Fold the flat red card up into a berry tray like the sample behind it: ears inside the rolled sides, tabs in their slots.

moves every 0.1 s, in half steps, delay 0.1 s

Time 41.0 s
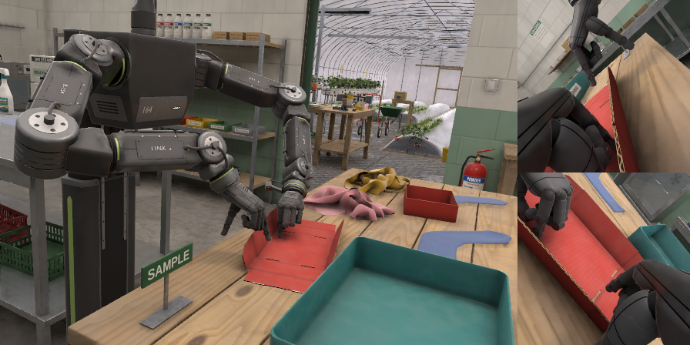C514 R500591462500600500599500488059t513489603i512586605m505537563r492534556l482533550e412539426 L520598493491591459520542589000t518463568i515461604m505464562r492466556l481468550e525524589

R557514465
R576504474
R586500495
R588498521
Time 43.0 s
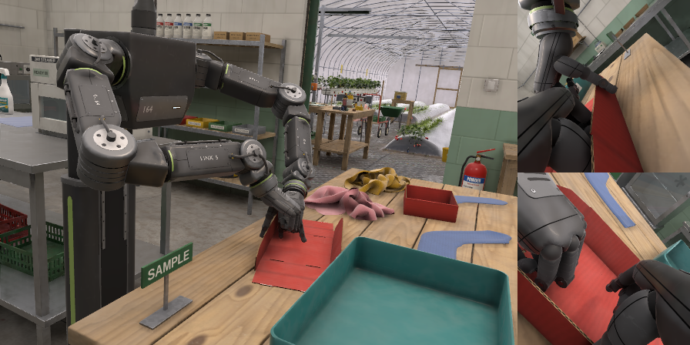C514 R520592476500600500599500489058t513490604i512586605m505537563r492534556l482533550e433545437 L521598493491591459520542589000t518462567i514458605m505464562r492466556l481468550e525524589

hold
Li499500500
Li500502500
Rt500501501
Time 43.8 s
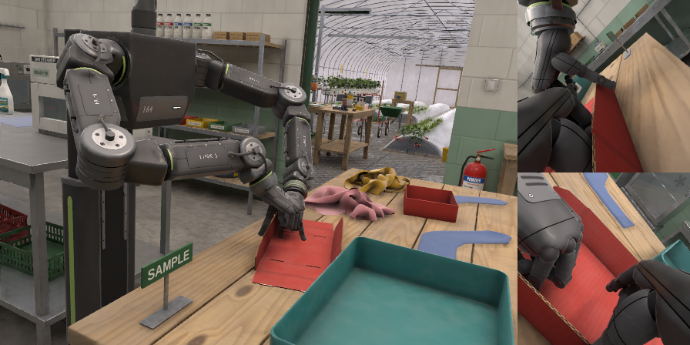C514 R519588474500600500599500488059t513490603i512587605m505537563r492534556l482533550e431543435 L521598493491591459520542589000t518463568i515460604m505464562r492466556l481468550e525524589

R513454431499472484500 L496506500
R528470420500464480500t500499500 L496496500
R536486415500460478500 L496484498502502500500
R540494415502460476500 L500476494
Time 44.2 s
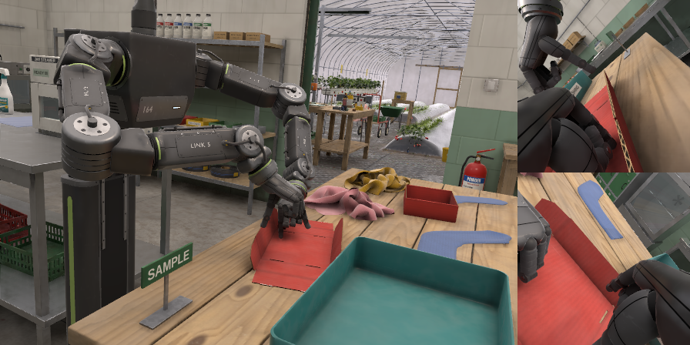C514 R522581464508600501600492504059t513490603i512587605m505537563r492534556l482533550e426537429 L521598492491591460520541589000t518463568i515461604m505464562r492466556l481468550e525523589

R534512425502466478500 L505474486
R526536442503474482500e502494498 L510484479500502500500i500499501
R515560463501484488500e508508505 L512496477500504500500
R509574481 L511506481
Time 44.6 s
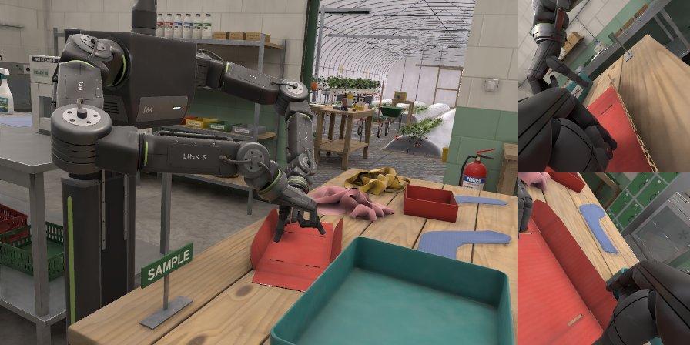C514 R528584452518598505596481522060t513489603i512587605m505537563r492534556l482533550e426535428 L522595490491591460521541589000t518463568i515461604m505464562r492466556l481468550e526520586

R502568494 L507512487
R498550500 L504514494
R498532502 L500516500
R498522504 L498516502
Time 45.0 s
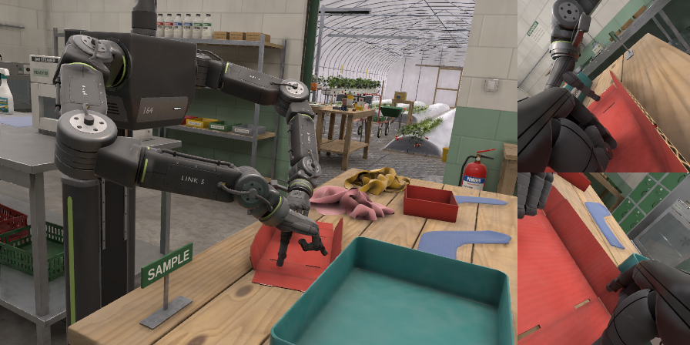C514 R528594451520598505595479524060t513489603i512587605m505537563r492534556l482533550e426539430 L523597488490591460522541589000t518463568i515460604m505464562r492466556l481468550e526522583

R493514509 L496512506
R481508516 L493508513
R468506525 L490506521
R456506533 L486506525i500501500
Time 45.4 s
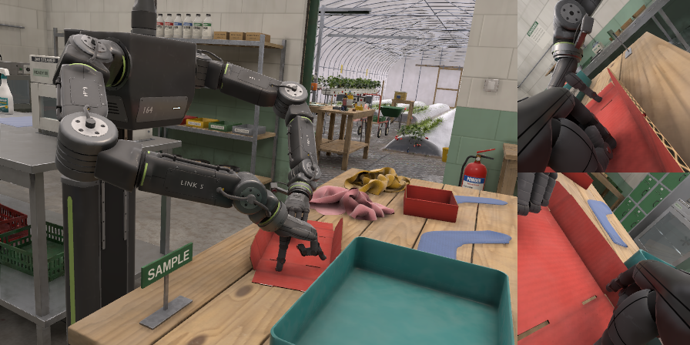C514 R527596452520598505595479524059t509490603i512587605m505537563r492534556l482533550e425539430 L523598489490591460522541589000t518463568i514458605m505464562r492466556l481468550e526523585

R451506540t505499500 L486506531
R447506544t507499500 L485504533i500505499
R451506544t508499500 L487504533i500505499
R457506539t508499500 L488504529
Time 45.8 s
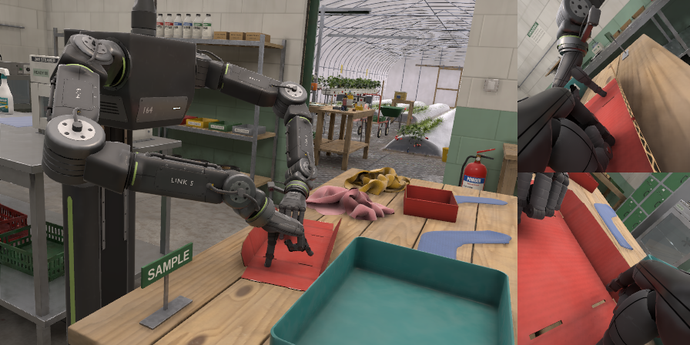C514 R520596457520598504595480524059t509490603i512587605m505537563r492534556l482533550e419541429 L521598493490591460522541588000t518463568i514456606m505464562r492466556l481468550e526523589

R468506531t508499500 L492504523i501505498
Rt508499500 L495504514i501505498
R489506509t509498499
Li500503499
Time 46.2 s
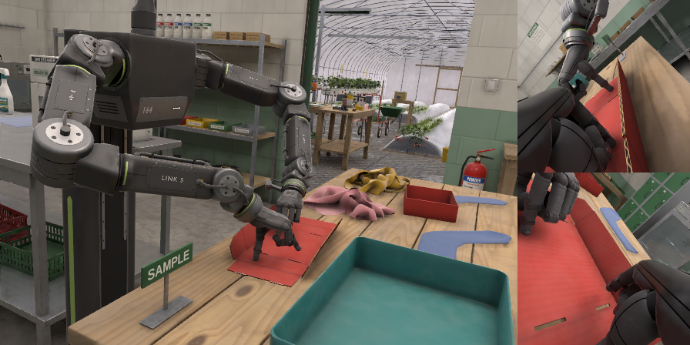C514 R516596462520598504595480524059t512490603i512587604m505537563r492534556l482533550e416543429 L519598496490591460522541588000t518463568i514460605m505464562r492466556l481468550e526523592

hold
Rt508498500
hold
hold
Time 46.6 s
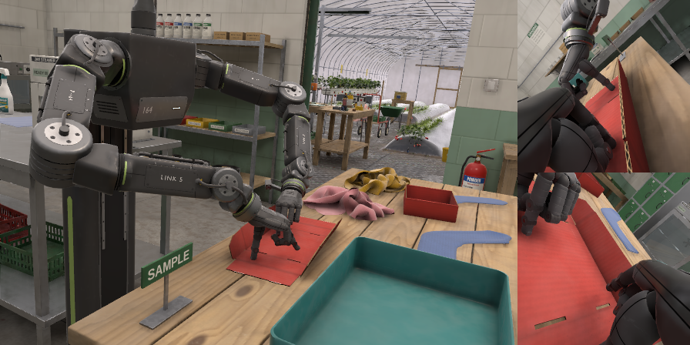C514 R515596462520598505595480524060t515489603i512587604m505537563r492534556l482533550e416542429 L519598496490591460522541588000t518463568i514459605m505464562r492466556l481468550e526523592

Rt504499499
R496502502t503499499
R496476504500502502500t502499500 L498510504
R498446504498502506500t504499500 L498514504
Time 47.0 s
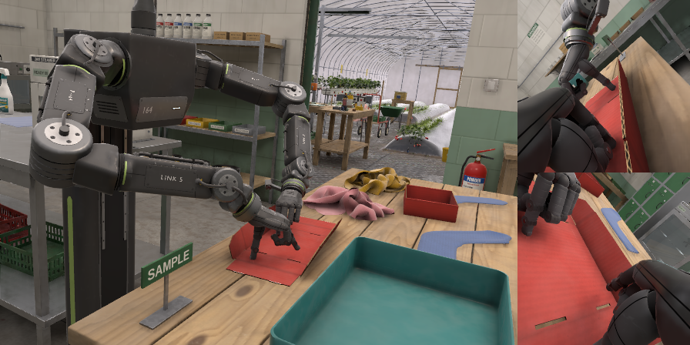C514 R515596462519598505595480524060t516489603i512588604m505537563r492534556l482533550e416542429 L519598496490591460522541588000t518463568i514459605m505464562r492466556l481468550e526523592

R496418504497504512500t501500500
R487412507497508516500t495501500
R467432513497518516500 Li501504499
R449458518497530516500t495501500e487484491
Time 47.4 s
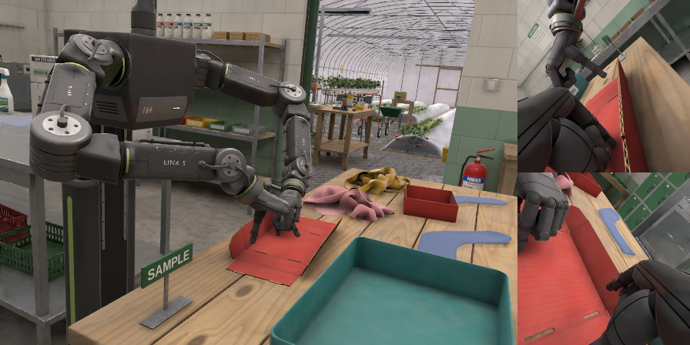C514 R514584463513599503597487522061t516489603i512588604m505537563r492534556l482533550e417537426 L519598496490591460522542588000t518463568i514458605m505464562r492466556l481468550e525523592

R435482521497538516500
R431500521499542516500 L498514502
R439520515499538514500 Li500505498
R452540508501532512500
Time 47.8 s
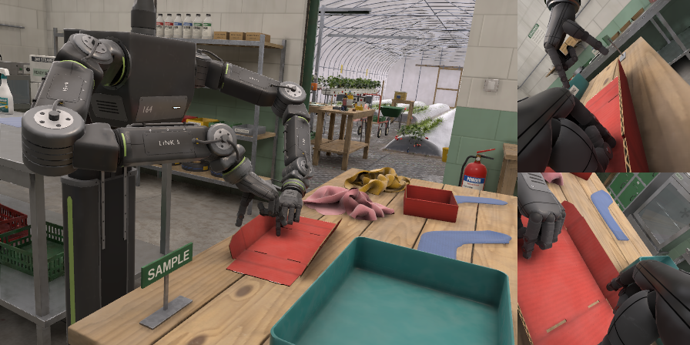C514 R504581466505600500600495502060t512490603i512588604m505537563r492534556l482533550e413538426 L520598496490591460522542588000t518463568i514458605m505464562r492466556l481468550e525523592

R474558496501520508500 Li501506498
R495566484 Li501506498
R522552472
R543530465 Li501507497
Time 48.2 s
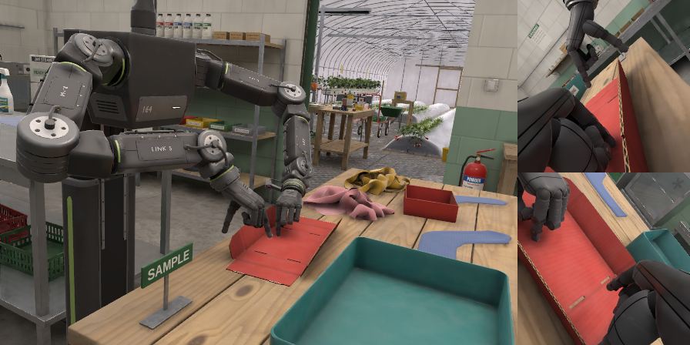C514 R500590465501600500600499490060t512490603i512588604m505537563r492534556l482533550e412541428 L519598496490591459522542588000t518463568i514458605m505464562r492466556l481468550e525523592

R568510471
R583502484 Li501506498
R587500511 Li501504498
R583498536e585512534
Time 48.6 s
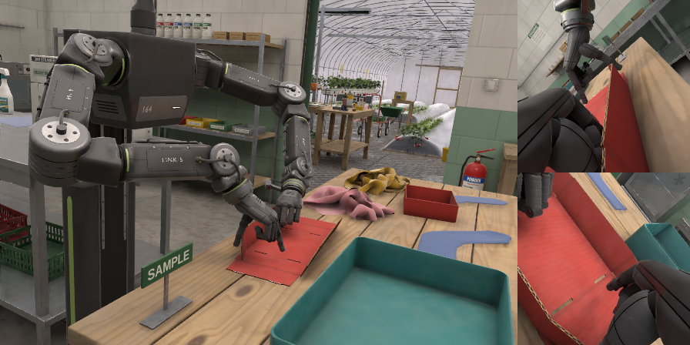C514 R510592460500600500600500490061t512489603i512588604m505537563r492534556l482533550e421543430 L519598496490591460522542588000t518463568i514460605m505464562r492466556l481468550e525523592

R567498559e577514536
R546498573e565516537
R524498572e545516533
R505498566t501501500 Li500504498
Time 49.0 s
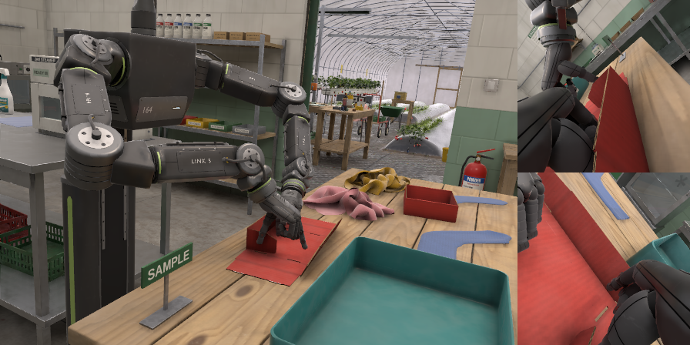C514 R520592469500600500600500490061t512489603i512588604m505537563r492534556l482533550e431545436 L520598496490591460522542588000t518463568i515459605m505464562r492466556l481468550e525523592

R494500551
R489500537
R492500521
Rt501501500 Li500504498
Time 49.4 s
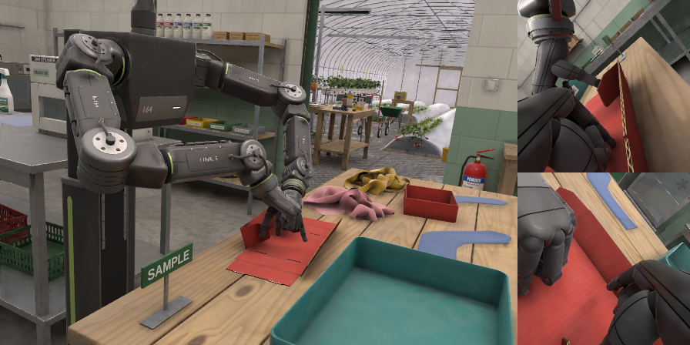C514 R520592477500600500600500490059t512490603i512588604m505537563r492534556l482533550e433547438 L519598496490591460522542588000t518463568i514459605m505464562r492466556l481468550e525523592

Li500503499
Rt501502500
Rt501500501 Li500502499
Rt500498501
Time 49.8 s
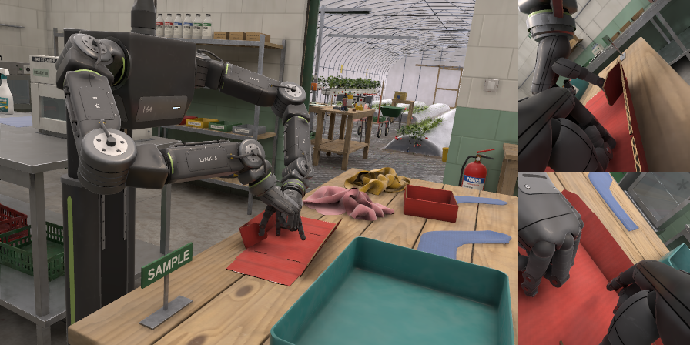C514 R520592478501600500600500490058t513492603i512588604m505537563r492534556l482533550e433547438 L519598496490591460522542588000t518463568i514459605m505464562r492466556l481468550e525523592

hold
Rt500498500 Li500502499
hold
R500494498
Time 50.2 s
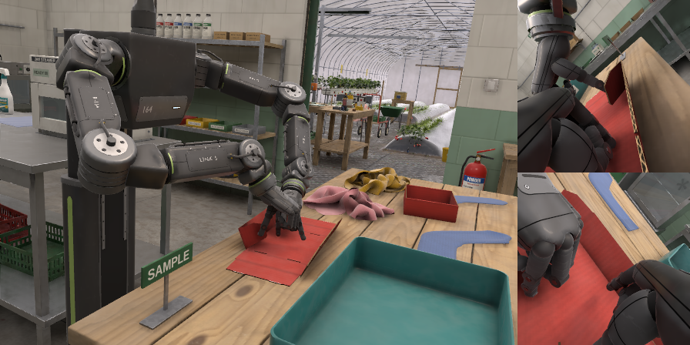C514 R520592478501600500600499490060t513490603i512588604m505537563r492534556l482533550e433547438 L519598496490591460522542588000t518463568i514459605m505464562r492466556l481468550e525523592

R505462484 Li500501499
R513430463
R522428428500496502500 Li500501499
R528450396500492502500 Li500500499
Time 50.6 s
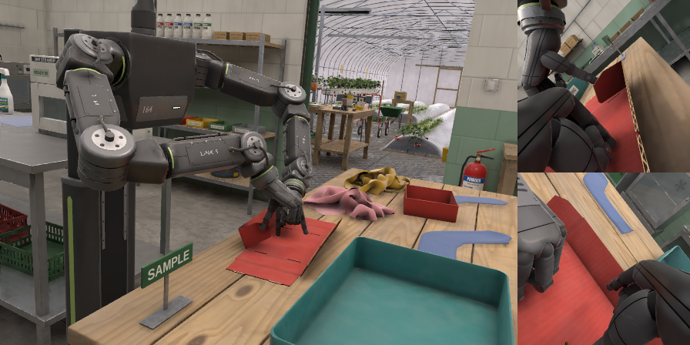C514 R522583471500600500600500491060t513489603i512588604m505537563r492534556l482533550e433543436 L519598496490591460522542588000t518463568i514458605m505464562r492466556l481468550e525523592

R532474373500488500500
R534492365500486500500
R526510376500488498500
R516530392500490498500 Li499500500
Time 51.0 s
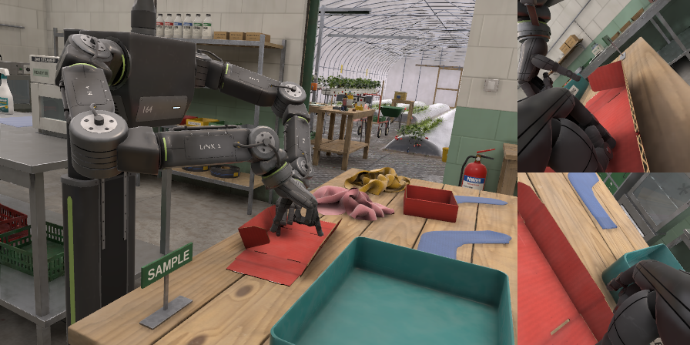C514 R527582453500600500600500498060t513489603i512588604m505537563r492534556l482533550e431537431 L519598496490591460522542588000t518463568i514458605m505464562r492466556l481468550e525523592

R498552428
R481564459 Li499499500
R457554487498500500500e463512491 Li500500499
R438532507
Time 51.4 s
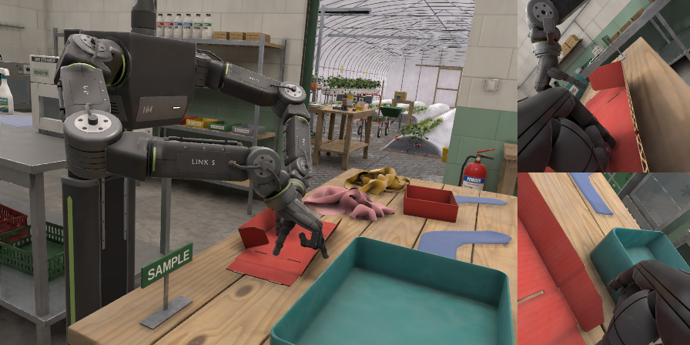C514 R525590444500600500600500501060t513489603i512588604m505537563r492534556l482533550e428539431 L519598497490591460522542588000t518463568i514458605m505464562r492466556l481468550e525523592

R430512531
R430504552 Li500499500
R448500574
R471500587i501501500 Li499499500
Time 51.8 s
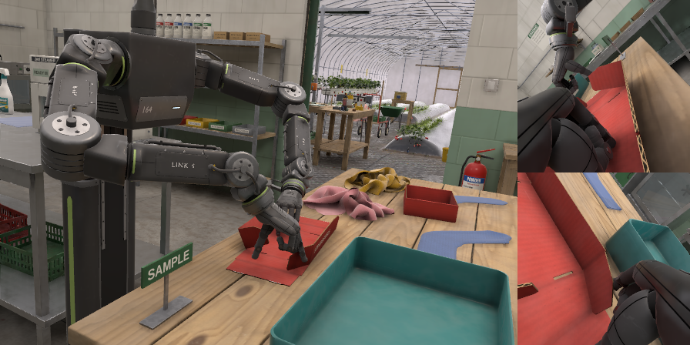C514 R514592450501600499600499500061t513489603i512589604m505537563r492534556l482533550e419540428 L519598496490591460522542588000t518463568i514458605m505464562r492466556l481468550e525523592

R499500588
R524500582 Li499498500
R545500569
R558500554i501500500
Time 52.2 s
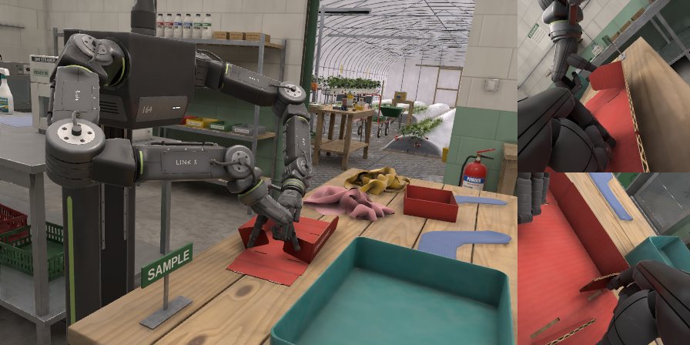C514 R516592463500600499600500500061t513489603i513589604m505537563r492534556l482533550e424544432 L519598496490591460522542588000t518463568i514458605m505464562r492466556l481468550e525523592

R555500534
R544498519 Li499498500
hold
R508496501500498500500t500508501i500493501
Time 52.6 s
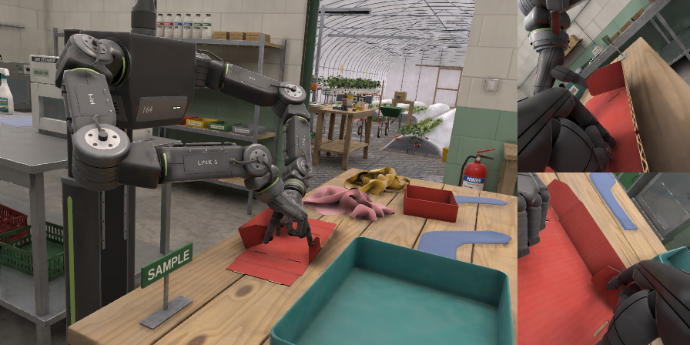C514 R524592468500600500600500500061t513489603i513589604m505537563r492534556l482533550e432545436 L519598497490591460522542588000t518463568i514458605m505464562r492466556l481468550e525523592

R490472497500484500500t500511499i499487495 Li499498500
R475448492500470498500t499514493i499484489e481460465
R469440482502458496500t500513487i500488487e469454458
R466452475502454496500t500510488i500497494e465454459 Li499498500
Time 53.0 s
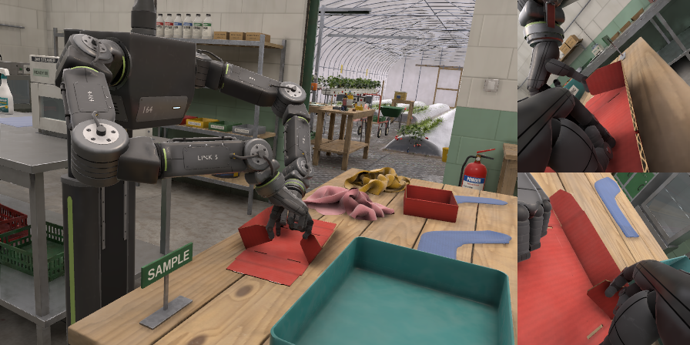C514 R521586467501600499599499513036t513505598i513571595m505537563r492534556l482533550e429540432 L519598497490591460522542588000t518463568i514457605m505464562r492466556l481468550e525523592

R467470468502452496500t500503494i500497497
R469484464502452496500t500502498i500499498
R471492462504452496500t500509500i501488495m500500498r500500498l501500499
R473498460504452494500t500499500i500500499m500500499r500500499l501500500 Li499497500
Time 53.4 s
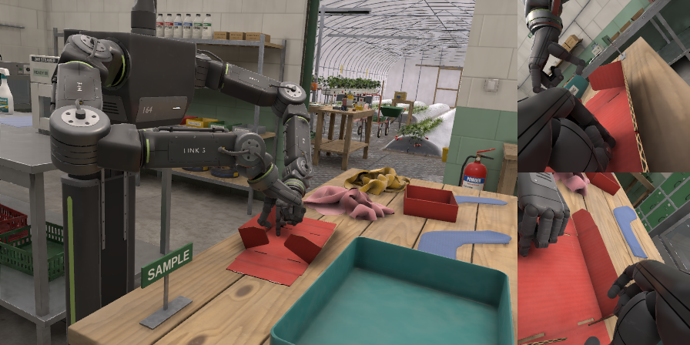C514 R516582461503600501592497538028t513511592i513566591m505537562r492534556l482533550e424535427 L519598497490591460522542588000t518463568i514458605m505464562r492466556l481468550e525523592

R473500460506452494500t500504499i501496499l500500499
R473502458504452494500t500497499i499505502m500500501r500500501l500499500
R473504460506452494500
R473506458506450494500
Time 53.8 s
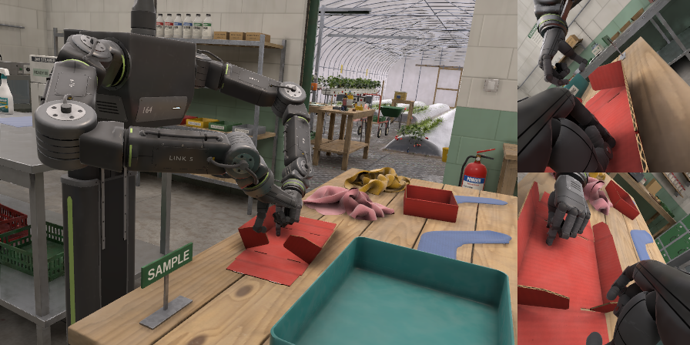C514 R512582455506600504579493561027t513512591i513567591m505537562r492534555l482533550e420534425 L519598497490591460522542588000t518463568i514458605m505464562r492466556l481468550e525523592

R473512456506450494500
R472522452506452496500
R472548450504462496500
R474574452504474498500
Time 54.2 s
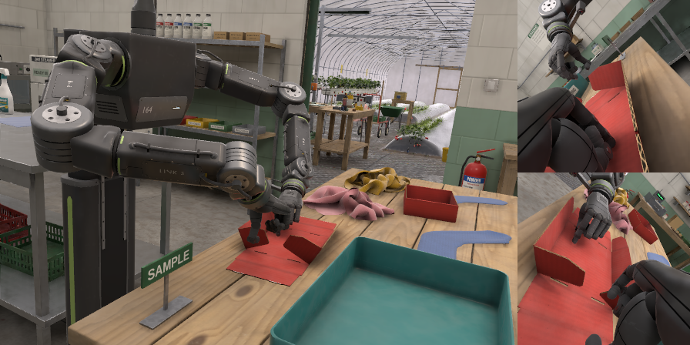C514 R508586448507599509560489579029t513511591i513568592m505537562r492534556l482532550e420536426 L519598497490591460522542588000t518463568i514457605m505464562r492466556l481468550e525523592

R481584465
R488578479
R495560492
R498542500
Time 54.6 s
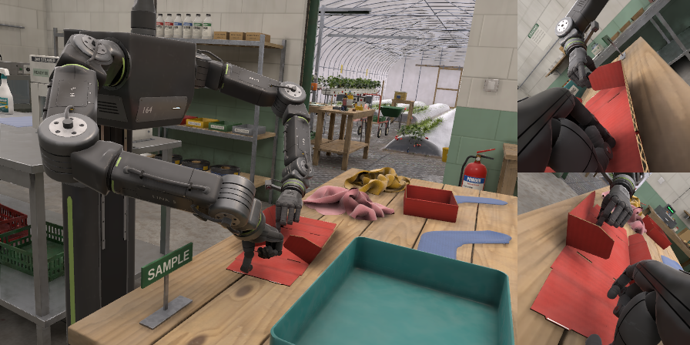C514 R505599443507599511555487582029t513511591i513568592m505537562r492534556l482532550e421541429 L519598497490591460522542588000t518463568i514458605m505464562r492466556l481468550e525523592

R502524506
R505512510
R507506515e508498501 Li499497500
R508506519
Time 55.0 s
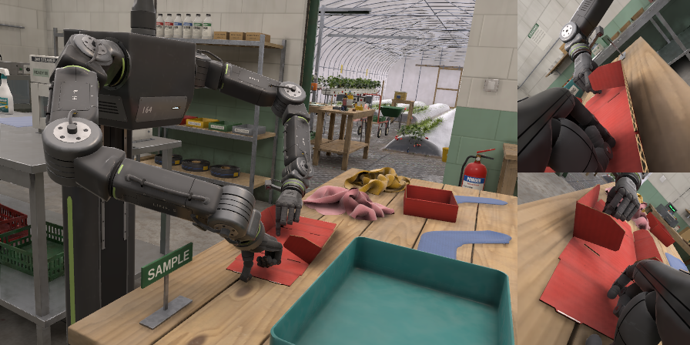C514 R506601444507599510555488582029t513511591i513568592m505537562r492534556l482532550e422542430 L519598497490591460522541588000t518463568i514457605m505464562r492466556l481468550e525523592

R508504519
R507504517 Li499497500
R505500512
R503496510 Li499496500
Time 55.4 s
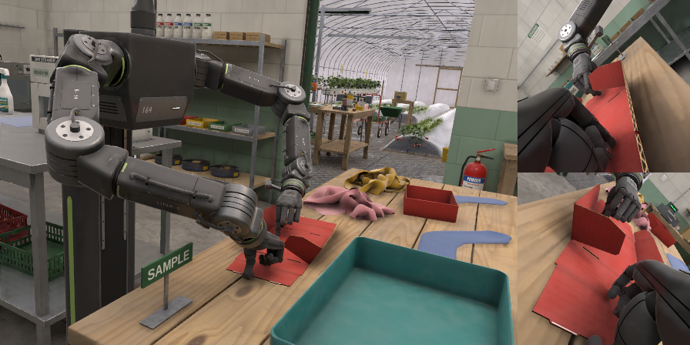C514 R507600446507599510556488582030t512509591i513568592m505537562r492534556l482532550e423541430 L519598496490591460522541588000t518463568i514458605m505464562r492466556l481468550e525523592

R503492508
R503488508
R503482510t501503499
R503478510
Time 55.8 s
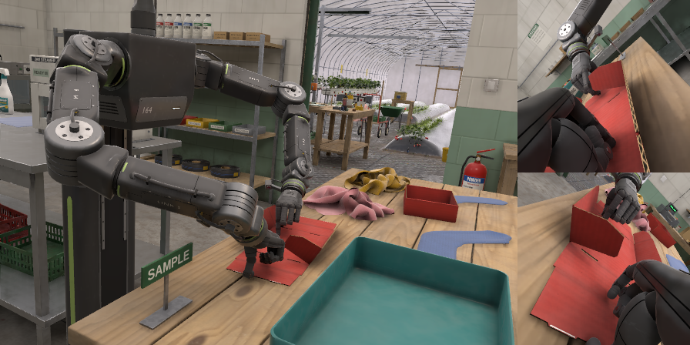C514 R507599446507599510555488582031t512508592i513568592m505537562r492534556l482532550e422541430 L519598496490591460522541588000t518463568i514458605m505464562r492466556l481468550e525523592

R505480510t502504498 Li499495501
hold
R503494508t502505498
hold
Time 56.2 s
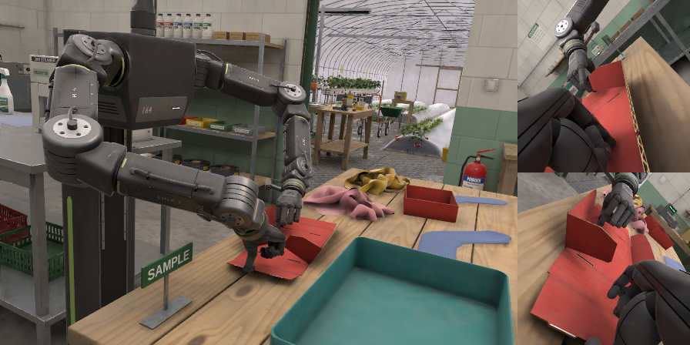C514 R507597447507599510555488582031t513509591i513568592m505537562r492534556l482532550e422540429 L519598496490591460522541588000t518463568i514458605m505464562r492466556l481468550e525523592

Li499494501
R503500508500500500500t502505498
R505494512
R505482516502500498500t502505497
R508472523506500496500t501501499i501495500
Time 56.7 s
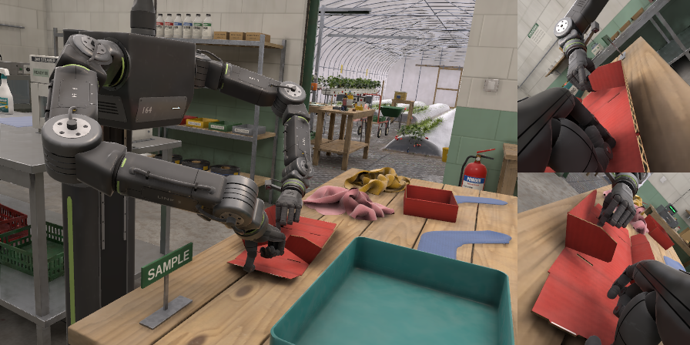C514 R507597446507599510555488583030t513510591i513568592m505537562r492534556l482532550e422540429 L519598496490591460522541588000t518463568i514458605m505464562r492466556l481468550e525523592

R510468527511500493500t500501500 Li499493501
R513470535515500491500i501495500
R515474539521500486500t500501500i500495500
R515482543525500484500t500501500i500495500
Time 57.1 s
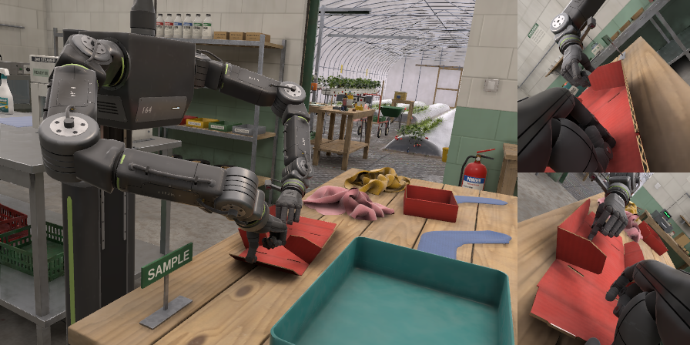C514 R508591449510598515555482582030t512507591i514563592m505537562r492534556l482532550e421540428 L519598496490591460522541588000t518463568i514458605m505464562r492466556l481468550e525523592

R518494547531500480500i500495500
R518508549531500480500i501495500
R518524549529500482500i501495500
R513534533519500490500i501495500
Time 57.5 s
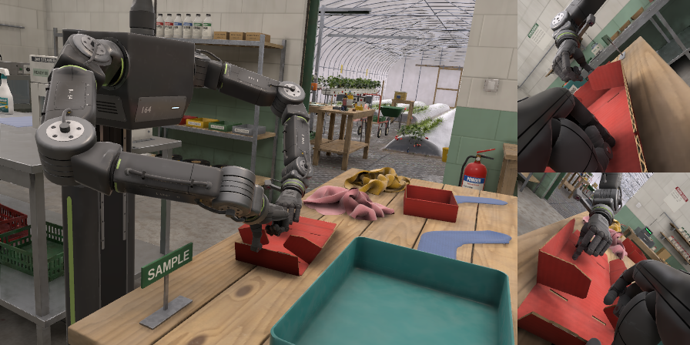C514 R511587456520594528552465578022t512512591i514557592m505537562r492534556l482532550e420544431 L519598497491591460522541588000t518463568i514456606m505464562r492466556l481468550e525523592

R504534506502500502500i501495500
R495516482487500509500i500495499
R488510475475500516500i500495499e507468483 Li499496500
R486510475471500518500i500495500 Li499496500
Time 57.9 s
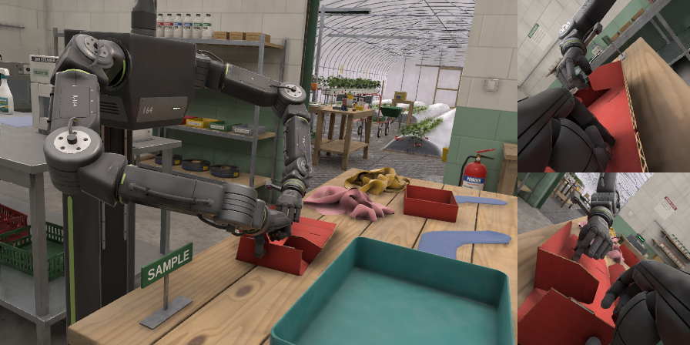C514 R511592457519594529552465578022t512509591i515551592m505537562r492534556l482532550e421545431 L519599497490591460522542588000t518463568i514456606m505464562r492466556l481468550e525523592

R490510479471500518500i501495500
R493510483475500518500i501495500
R495506488479500516500i501495499 Li499497500
R498498494481500514500t500504500i500497499r500500499
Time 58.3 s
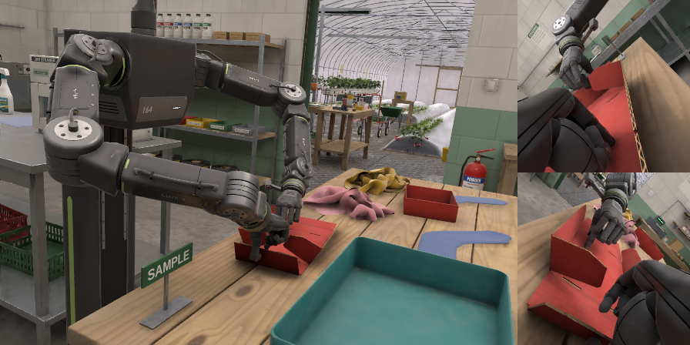C514 R509594454510598514555483582020t512509592i516545592m505537562r492534556l482532550e423540429 L519599497490591460522542588000t518463568i514456606m505464562r492466556l481468550e525523592

R500486502483500511500t501514498i501491494m500500498r500500498l500501499
R505472512483500511500t502523494i503484487m500500497r500500497l501500498
R508460519481500512500t503527490i504482483l501500498
R512454531479500514500t503519492i503489490m500500497r500500498l501500498
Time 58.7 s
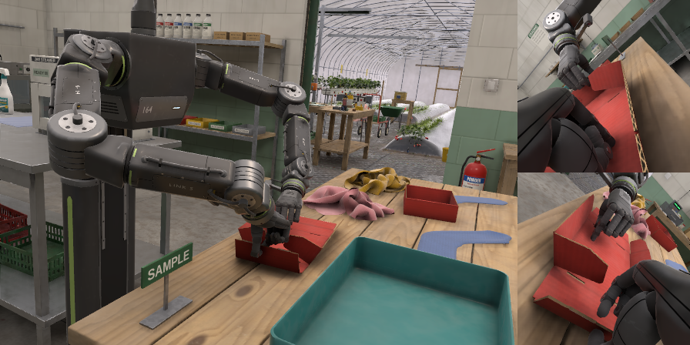C514 R509591454503600505556494583000t513523590i518534584m505537560r492534554l482533549e425537428 L519598497490591460522542588000t518463568i514457605m505464562r492466556l481468550e525523592

R517452541477500514500t504524488i504485489m500500497r500500498l501500498
R522456550477500516500t504524486i504485487r500500498
R527464560477500516500t504524484i504484485m500500497r500500498l500500498
R529474566479500514500t505525482i505484482r500500498l500500498 Li499497500
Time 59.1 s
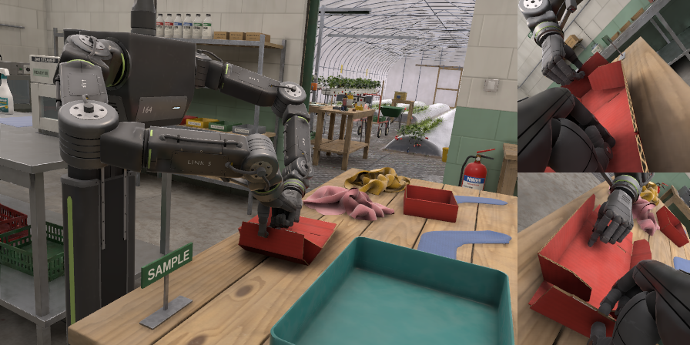C514 R512584459495600492555509583000t513524593i517535588m505537557r492534551l483533546e432532429 L519598496490591460522541588000t518463568i514457605m505464562r492466556l481468550e525523592

R531486568479500514500i505483480m500500498r500500498
R526492556t503514491i503490490r500500499
R515494533500500502500t500500499i500499499m500500501r500500501l500500501e525494512
R505490510511500493500t500498500i500500499
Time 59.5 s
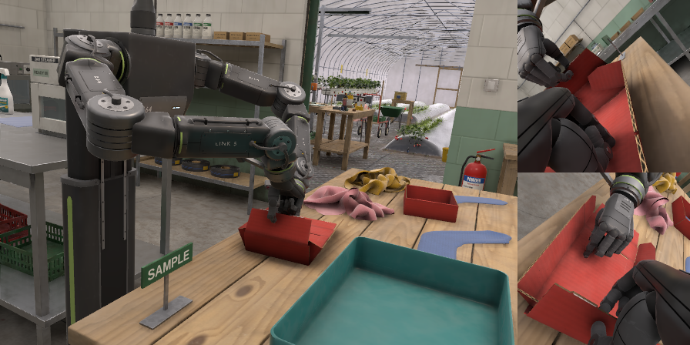C514 R516581469488598481554522581000t513525593i517536589m505537555r492534550l482533545e441530433 L519598497490591460522542588000t518463568i514457605m505464562r492466556l481468550e525523592

R497482490519500488500t500497499i500501500
R493470485521500486500t500497499i500501500
R491458483523500486500t500497499i499502501
R492462499519508486500t500494499i498513502m500500503r500500502l500500501 L500492500506494498500
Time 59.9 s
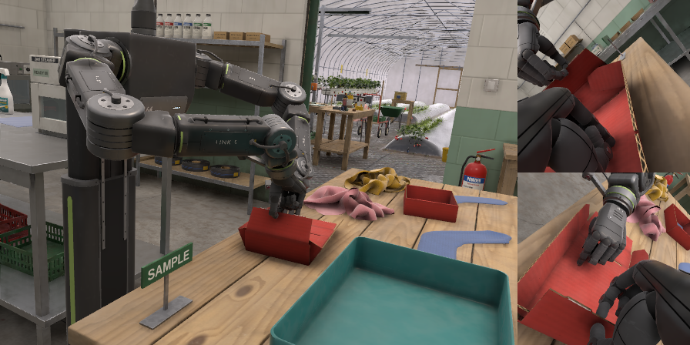C514 R516578468494599490555512583003t513521592i517537589m505537556r492534551l482533546e436530430 L519598497490591460522542588000t518463568i514457605m505464562r492466556l481468550e525523592

R492478529513524489500t500491500i497520502m500500504l500500502 L498454500514482497500
R494502555510538493500t500488500i497524501m500500502l500500503 L500424502520472496500i500498500
R493514569506546496500t500487505i497522501m500500502r500500502 L501412510524464496500i500501500
R493528567504548496500t500487510i498520507m500500503 L503426518524462498500i500502500
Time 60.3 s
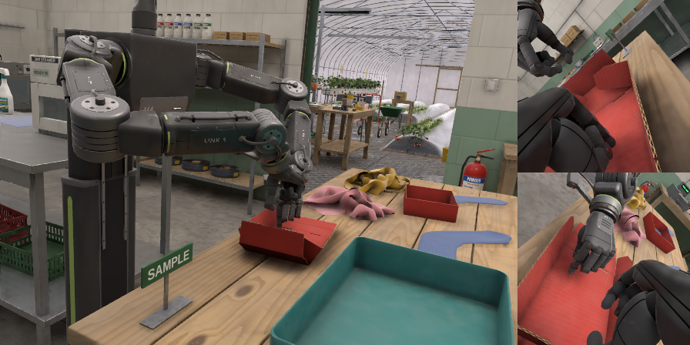C514 R515575472499600498566502575025t513510592i514559592m505537559r492534553l482533548e432531429 L520592496495594466514535593000t518463568i514458605m505464562r492466556l481468550e527515594

R496544554502548496500t502489511i500512508r500500502l500500501 L508446523524460498500
R499562540502548498500t500494507i500509507 L510462527524460500500
R502578526502544498500t499499501l500500501 L510472529524458502500e499474516
R501586516502534498500t498503497 L510478531522458502500e499482514
